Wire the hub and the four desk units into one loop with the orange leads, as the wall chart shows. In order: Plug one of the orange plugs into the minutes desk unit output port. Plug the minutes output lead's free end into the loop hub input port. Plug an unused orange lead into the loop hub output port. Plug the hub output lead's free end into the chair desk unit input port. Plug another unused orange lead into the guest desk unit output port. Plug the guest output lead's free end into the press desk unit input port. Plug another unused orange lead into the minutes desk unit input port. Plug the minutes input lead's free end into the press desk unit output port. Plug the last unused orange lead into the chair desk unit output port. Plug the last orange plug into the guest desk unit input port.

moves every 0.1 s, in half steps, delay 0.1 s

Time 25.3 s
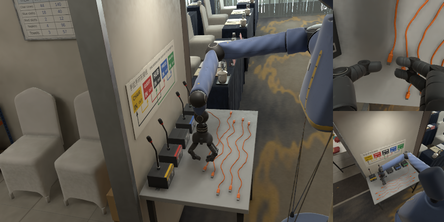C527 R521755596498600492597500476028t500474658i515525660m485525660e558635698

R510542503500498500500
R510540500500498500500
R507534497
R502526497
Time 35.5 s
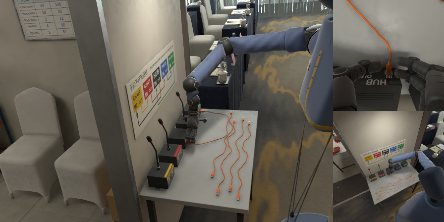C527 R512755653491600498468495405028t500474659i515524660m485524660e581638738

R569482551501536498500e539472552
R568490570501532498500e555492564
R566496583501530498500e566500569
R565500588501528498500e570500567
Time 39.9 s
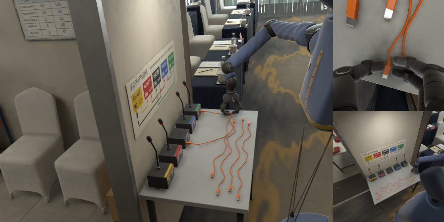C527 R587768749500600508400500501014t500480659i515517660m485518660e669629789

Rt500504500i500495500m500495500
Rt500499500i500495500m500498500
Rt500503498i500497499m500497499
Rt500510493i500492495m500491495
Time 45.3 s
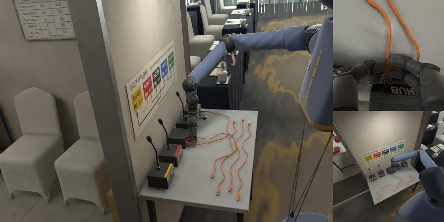C527 R513762668497600497479497402005t500485659i515511660m485513661e585635743

hold
hold
R493496500
R487496501
R486498502
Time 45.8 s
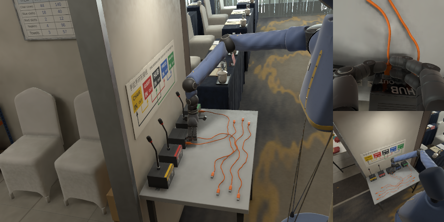C527 R513762668497600497479497402005t500485659i515511660m485513661e585635742

R483496503
hold
hold
R496496499
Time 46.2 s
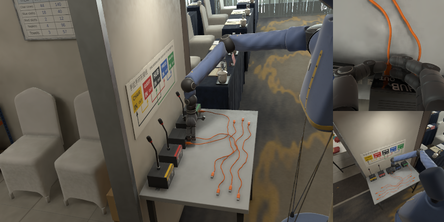C527 R511762669497600497480497402005t500485659i515511660m485514661e584635742

R498496499
R504496498
R505496496
hold
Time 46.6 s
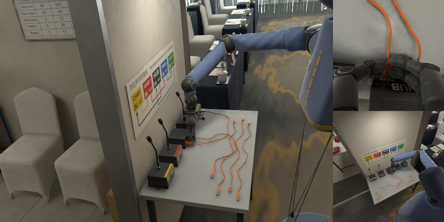C527 R511762669496600497479497402005t500485659i515511660m485513661e584635742

R505496496
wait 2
Rt500516489i500487492m500485492
Rt500509494i500495496m500492496
Rt500500499i500503499m500501499
Rt500497500i500507500m500504500
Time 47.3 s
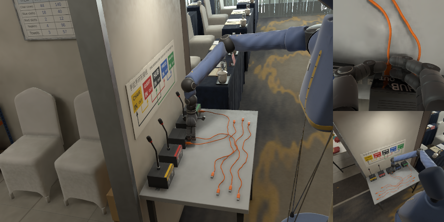C527 R511762669497600497479497402005t500484659i515511660m485513661e584635742

Rt500496500i500507500m500504499
R504498498i500505500m500503499
Ri500501500
Rm500500501
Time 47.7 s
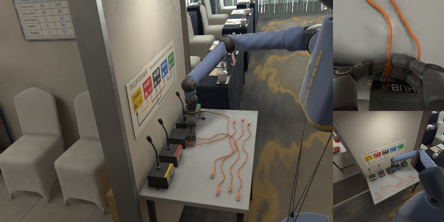C527 R512762669497600497479497402014t500481659i515518660m485517660e584635742

R504488498t500493500i500507500m500507500
R509470494i500507500
R515462489500494500500t500495500m500505500
R524468480500484500500
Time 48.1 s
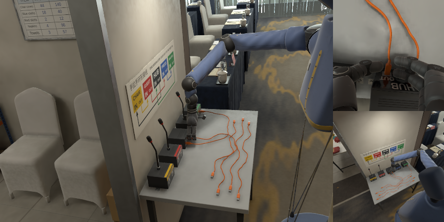C527 R512760668497600497479497402024t500476659i515522660m485523660e585634743

R532474471502474501500e493482495
R535476464502468501500e493482495
R533478457502466501500e490484490
R529484452500466500500
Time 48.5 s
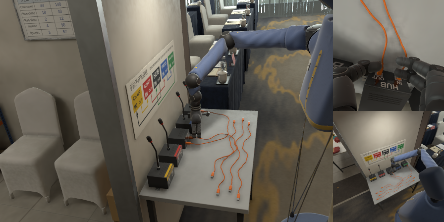C527 R518754662496600497497497400028t500474659i515525660m485524660e584630743

R523488443500464500500
R519494435500464500500
R517498431502466501500
R515500427502466501500
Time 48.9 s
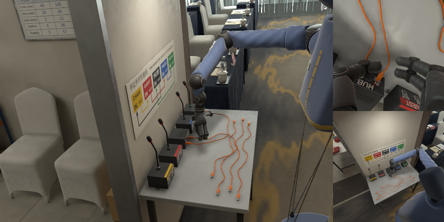C527 R523752650496600497525498403028t500474659i515525660m485524660e580628738

R513500426500466500500e466496451
R513500426500464500500e469500454
R512498428499464502500e472506453
R513500426499466502500e471504450
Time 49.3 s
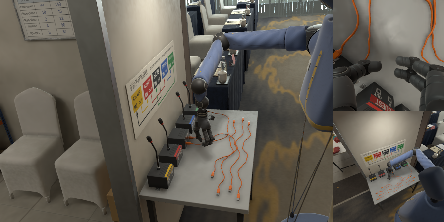C527 R525752634497600496550499413028t500474659i515525660m485524660e572628727

R513500426499466502500e471500448
R513500426499466502500
R513500426499466502500
R513500426499464502500
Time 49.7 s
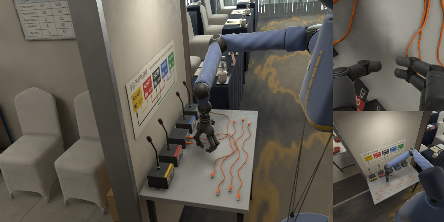C527 R527753618497600495571499430028t500474659i515525660m485524660e565628716

R513500426499466502500
R513500426499466502500
R513500426499464502500e476498437
R513500426499464502500
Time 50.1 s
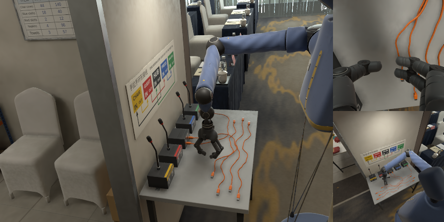C527 R529753602497600494587499451028t500474659i515525660m485524660e559628703

R514500429499468502500
R512500435499470502500
R510500448499474502500
R508500464500482500500
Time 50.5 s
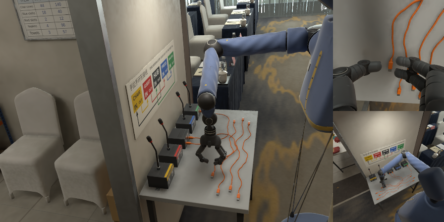C527 R531754586498600493597500476028t500474659i515525660m485524660e554628689

R505498479500492500500
R501498491
hold
hold
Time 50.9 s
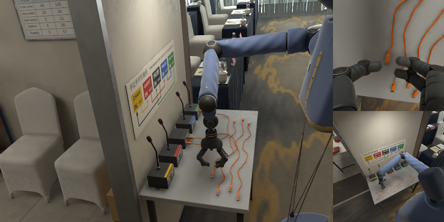C527 R532754581499600493599500484028t500474659i515525660m485524660e553628685

R503512500500498500500
R502528501500496500500
R502538501497496500500
R500540500497496500500e503524500
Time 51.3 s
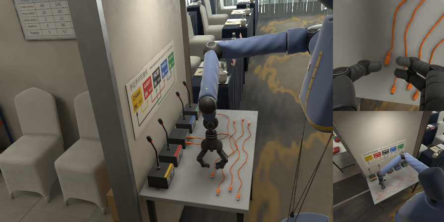C527 R532758581499600493599500485028t500474659i515525660m485524660e553630685

R500536500
R501530498
R504522498
R501512498
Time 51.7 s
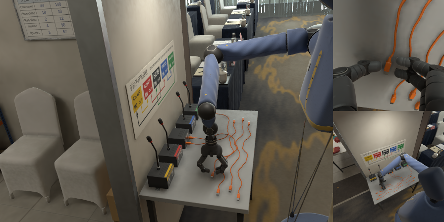C527 R532766582499600491599500487028t500474659i515525660m485524660e554635684

R501506498
hold
R501498498
Rt500506500i500495500m500495500
hold
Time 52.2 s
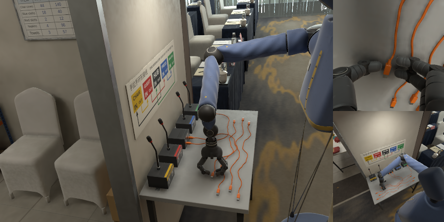C527 R532768582499600491599500487028t500474659i515525660m485524660e554636684

Rt500505500i500495500m500495500
Rt500503500i500495500m500495500
Rt500502500i500495500m500495500
Rt500503500i500495500m500495500
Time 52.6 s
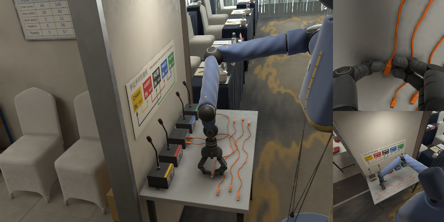C527 R532768582499600491599500487016t500480659i515519660m485518660e554636684

Rt500503500i500495500m500495500
Rt500504500i500495500m500495500
Rt500499500i500495500m500499500
Ri500494499m500500499
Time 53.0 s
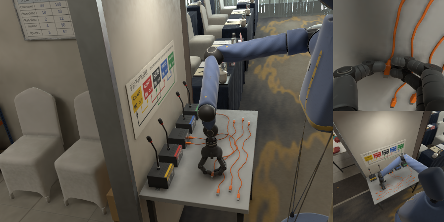C527 R532768582499600491599500487009t500482659i515514661m485513661e554636684

Rt500499499i500494499
Ri500494499
Ri500494499
Ri500494499
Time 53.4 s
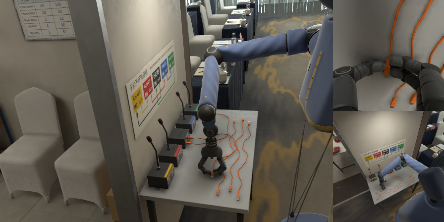C527 R532768582499600491599500487009t500480659i515510661m485514660e554636684

Rt500505498i500497498m500497499
Rt500512494i500492494m500492496
Rt500518490i500487491m500487493
Rt500518489i500485490m500486492
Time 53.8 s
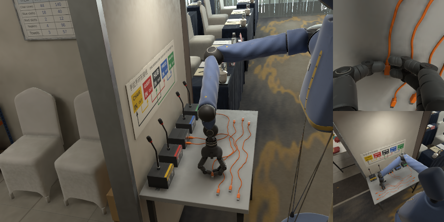C527 R532768582499600491599500487006t500482658i515508661m485513660e554636684

Rt500518489m500486492
Rt500518489
Rm500485492
hold
Rt500518489i500484491
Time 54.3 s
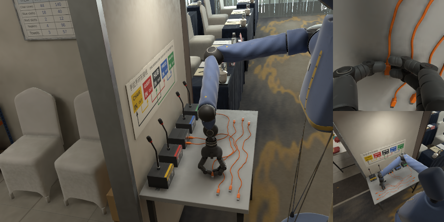C527 R532768582499600491599500487005t500483659i515508661m485513660e554636684

hold
hold
R501500498
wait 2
R500486497
R498470496500504500500
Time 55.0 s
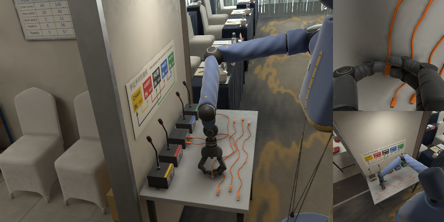C527 R532768582499600491599500487005t500483659i515508661m485513660e554636684

R490456493500514500500
R484450491501522498500
R480452486501528498500
R478458482501534498500
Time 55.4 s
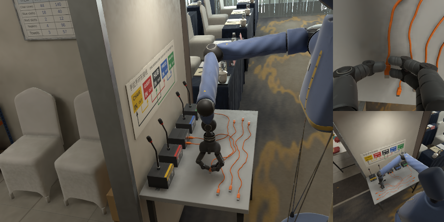C527 R529760581498600491597500477005t500483659i515508661m485512660e554632685

R478474482501536498500
R477488481501536498500
R478496479501534498500
R478498479500536500500e498512479
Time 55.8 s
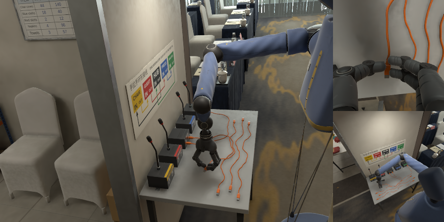C527 R523754577498600492586498449004t500483659i515508661m485512660e553632682

R479500481500536500500e498510482
R479498481500534500500
R479498481498534499500
R477498481498536499500
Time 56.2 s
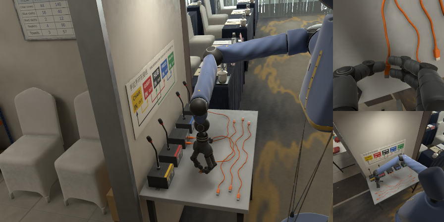C527 R518754573496600493569497428004t500483659i515508661m485512660e552634677

R479500481500536500500
R479498478500534500500
R478498479500534500500
R479498481500536500500
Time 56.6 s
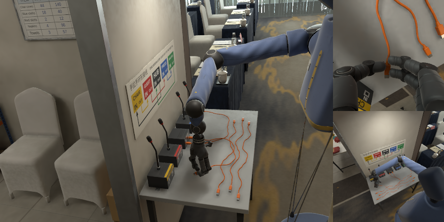C527 R513754569496600493547496412004t500483659i515508661m485512660e552638673

R479498481499536502500
R478498479497536500500
R478500479498536499500
R479500481500534500500
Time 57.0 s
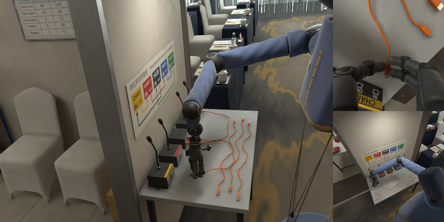C527 R507754566494600493520494402004t500483659i515508661m485512660e552641669

R479498481499534502500e498506474
R479498481499536502500e495488469
R478500479499536502500e494482467
R474504482497532500500e498496472
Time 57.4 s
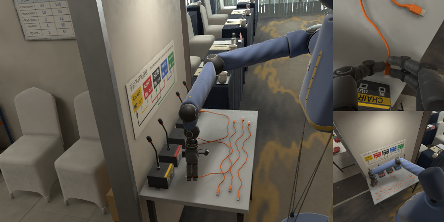C527 R502755562492600494493494400004t500483659i515508661m485512660e551641663

R465520487498528499500
R455532495500524500500
R453532501499516502500
R458524504499508502500
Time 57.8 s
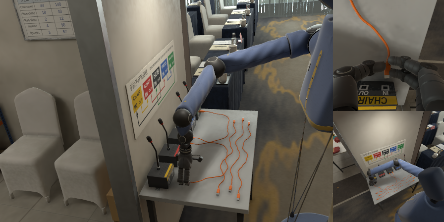C527 R493760560492600495473493404004t500483659i515508661m485512660e551643655

R465512507500504503500
R474500506
R485496504
hold
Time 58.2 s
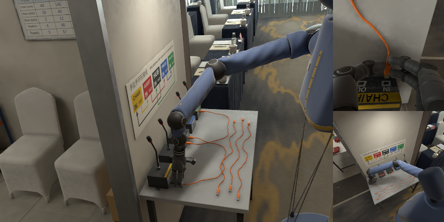C527 R486763562491599495470493405004t500483659i515508661m485512660e551645652

hold
hold
hold
R494496501497498500500
R489494505
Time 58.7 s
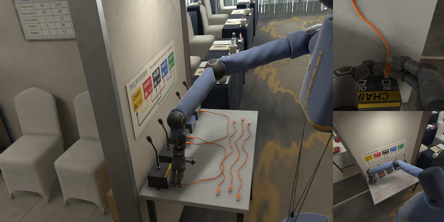C527 R485763562491599495470492405004t500483659i515508661m485512660e551645652

R492496504
hold
hold
hold
hold
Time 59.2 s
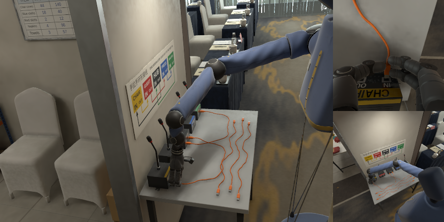C527 R483762563491599493471491405004t500483659i515508661m485512660e551645653

hold
R503496500
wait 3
R497498500
R492498501
R489498502
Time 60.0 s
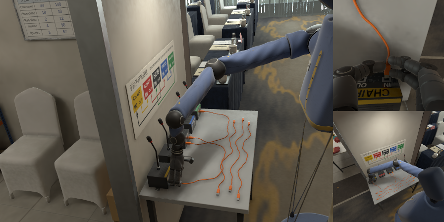C527 R483762563491599493471491405004t500483659i515508661m485512660e551645653

R489496502
hold
Rt500519488m500485492
hold
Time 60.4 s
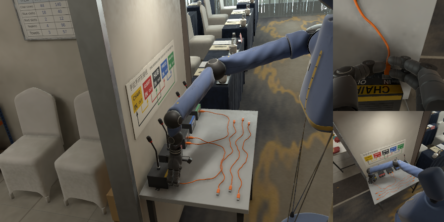C527 R481762564491599493471491405004t500483659i515508661m485512660e551645652

hold
R493498503499496502500
R487498505499492502500
R484496506500494500500
R483496503
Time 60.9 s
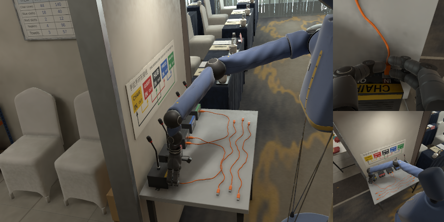C527 R480762564491599493474490404004t500483659i515508661m485512660e551645652

R484498501
R492498501t500520488i500483489m500485492
R497498500
R500498500
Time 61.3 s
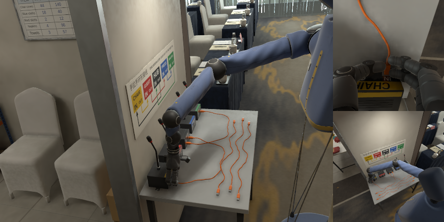C527 R479762565491599493475491404004t500483659i515508662m485512660e551644651

R503498500
R505498496
hold
hold
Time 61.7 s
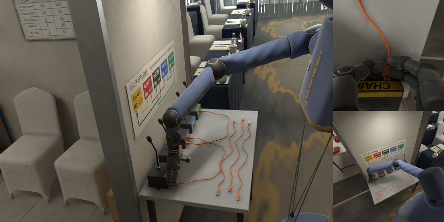C527 R479762565491599493475491404004t500483660i515508662m485512660e551644652

Rt500518488i500485490m500486492
Rt500510493i500494494m500493496
Rt500501498i500505497m500502499
Rt500498499i500509498m500505500
Ri500509499m500506500
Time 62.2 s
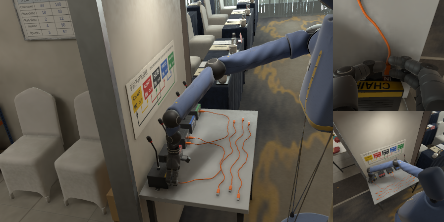C527 R479762565491599493475491404006t500483659i515510661m485513660e551644652

R504498498t500498500m500505501
Ri500502500m500502500
hold
R504488498t500493500i500506501m500506500
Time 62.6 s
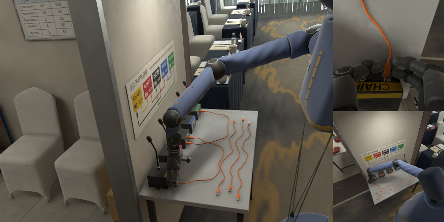C527 R480762564491599493475491404015t500481659i515518660m485518660e551644652

R510470497500498500500e496480502
R522462493500492500500
R540468489501482498500
R551474487503474500500
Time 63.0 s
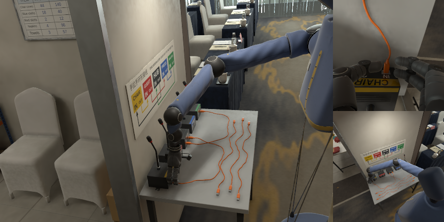C527 R482757564491599492478490403026t500475659i515523660m485524660e551641654

R556478483504468498500
R557482482502464497500t500493500i500507500m500507500
R552486483502464497500t500488504i500516507m500515507
R544492487502466497500t500484513i500521517m500520517
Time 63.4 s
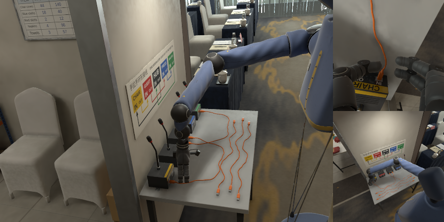C527 R493753560494599492501492400030t500473659i515525661m485526660e550637657

R541496487502464497500t500486517m500515516
R537500489504464498500t500491512e499488487
R534500487503464500500m500502503e497486480
R531500488503464500500i500500501e499488484
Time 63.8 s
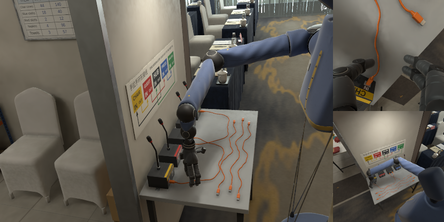C527 R502752557497600493528494404069t500454675i515546677m485546677e550634656

R532500489504466498500e500490483
R534500490504466498500t500499500e500490486
R534502490503464500500e499490484
R532500489503464500500
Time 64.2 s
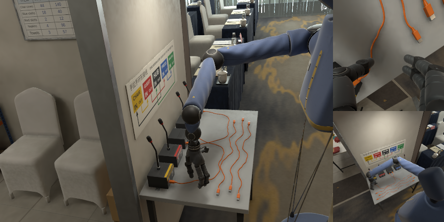C527 R508753555499600495550496414071t500453676i515547678m485547678e549630653

R532498489503464500500
R534500490503464500500
R534502490503466500500
R532502489502466501500
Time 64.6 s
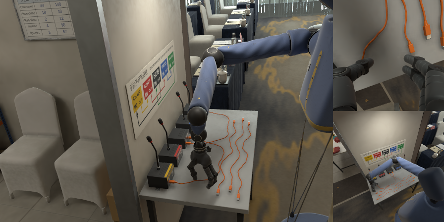C527 R516753552501600497575498434072t500452677i515547678m485547678e549627650

R534500487502464501500
R532500489503466502500
R531500490503468502500
R525500493503474500500e502484484
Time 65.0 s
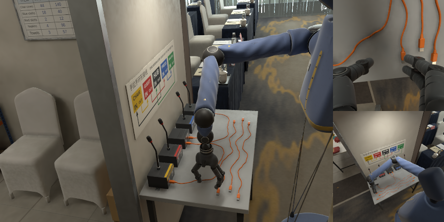C527 R522754550500600499588499453072t500452677i515547678m485547678e549625646

R518498495501484498500e499492487
R511498495500490500500e501498498
hold
hold
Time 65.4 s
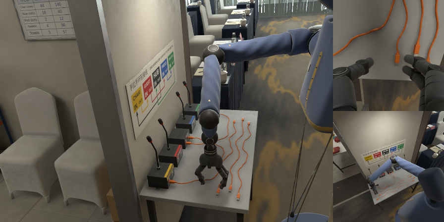C527 R527754549500600500595500470072t500452677i515547678m485547678e549623644

hold
hold
R505514503
R507530507
